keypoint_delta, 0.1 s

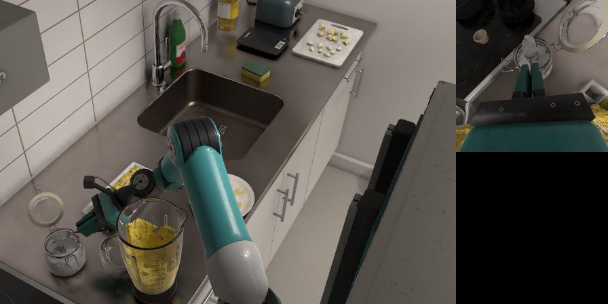R -299 1032 838, -80 51 -32, -37 0 93, 6. Camera 1148, 3 67 74, 100 -5 0

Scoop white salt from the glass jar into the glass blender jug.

R500500500498500506502500495
